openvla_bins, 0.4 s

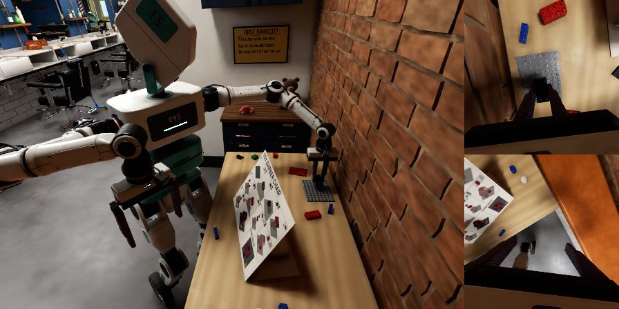R -202 191 659, 5 85 53, -72 40 -57, 128. L 417 119 1203, 5 85 53, -100 1 7, 30. Base. Camera 819, -5 -85 -53

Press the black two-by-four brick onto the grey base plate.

128 128 128 128 128 128 255 129 134 133 128 127 128 0 128 128 128
